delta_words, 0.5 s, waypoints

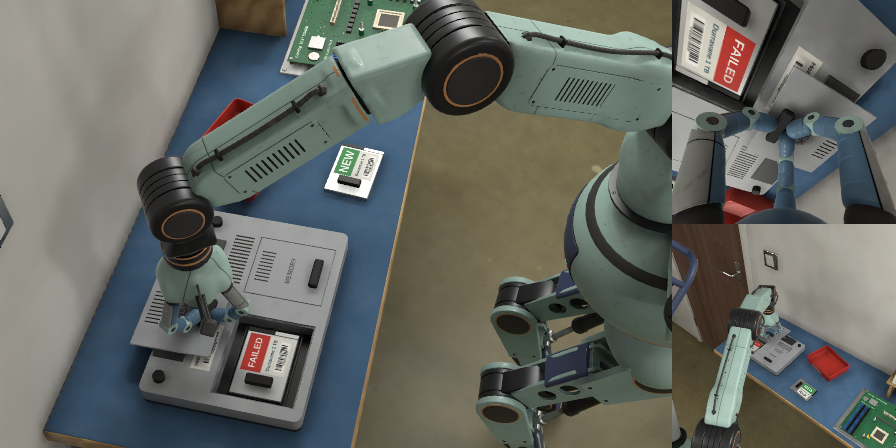R -178 1012 609, 1 100 0, -98 1 21, 10, tips 0 -17 132, 8 8 129, -8 8 129. Base. Camera 1052, 0 80 60, 100 0 0

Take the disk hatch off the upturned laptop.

R down 4 tipaway 0 open 7t500495499i504502500m496502500 B500500500
